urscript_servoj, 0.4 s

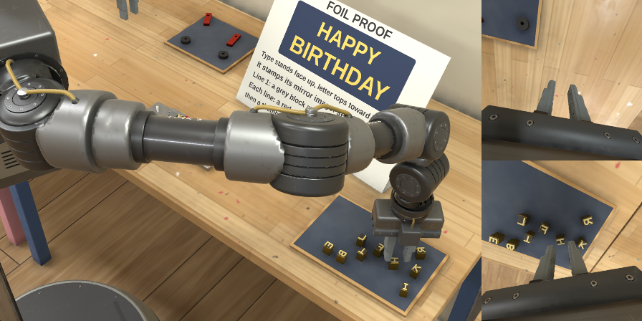R joints 99 43 -125 67 -66 17 -126, 588 -486 57, 0 0 -100, 88 -48 0, 23. L joints 114 55 -122 129 -73 3 -86, 403 361 119, 0 0 -100, -91 -41 0, 23. Torso joints 768. Base. Camera -10 -1035 1055, 32 63 -71, 89 -45 1
servoj([1.7311, 0.7562, -2.1867, 1.1633, -1.1437, 0.2994, -2.2005]) # right
rq_move(202) # right
servoj([1.9816, 0.9677, -2.1230, 2.2539, -1.2666, 0.0515, -1.4941]) # left
rq_move(202) # left
set_torso([0.768])
set_base([0.000, 0.000, 0.0000])

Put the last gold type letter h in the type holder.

servoj([1.7160, 0.7539, -2.1844, 1.1608, -1.1324, 0.2937, -2.1969]) # right
set_base([0.000, 0.000, -0.0002])
